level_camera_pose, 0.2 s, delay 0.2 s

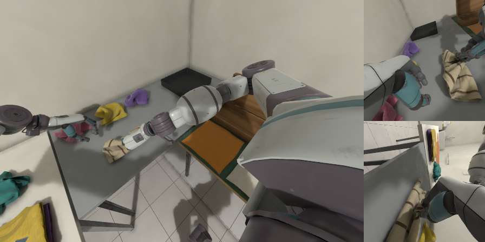R -266 537 359, -52 64 56, -74 0 -68, 0, tips 21 52 153, 32 67 156, 7 56 152. L -471 512 361, 20 98 -6, -41 3 -91, 26, tips 21 -36 153, 29 -83 154, 6 -83 154. Base. Head -45 48. Camera 1407, 0 74 67, 100 0 0
R433634340448564556426500432000t500500500i500500500m500500500 L382628340520598494459503409026t500500500i500500500m500500500 B500500500 E500500

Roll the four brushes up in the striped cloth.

R434634340t505535483i496474488m500493496 L384630341541591490470503405030t500504501
